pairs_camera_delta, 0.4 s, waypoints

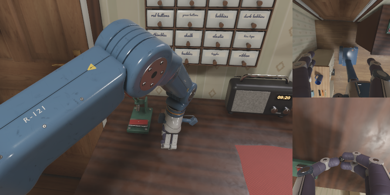R 67 163 768, -16 79 59, 8 60 -79, 3, tips 0 -12 129, 12 10 131, -12 5 130. L -631 -261 574, 2 82 57, 99 6 -13, 126, tips 0 75 145, 12 -74 147, -12 -74 147. Camera 1478, -2 -82 -57

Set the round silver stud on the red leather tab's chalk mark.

R: position x=-52 y=-40 z=+55 rotation rx=+0.7 ry=+12.3 rz=+22.5 grip=-3 thumb thumb_x=+0 thumb_y=+3 thumb_z=-1 index index_x=+0 index_y=-5 index_z=-3 middle middle_x=+0 middle_y=+0 middle_z=+0 | L: position x=+0 y=+0 z=+0 rotation rx=+0.1 ry=+0.0 rz=+0.0
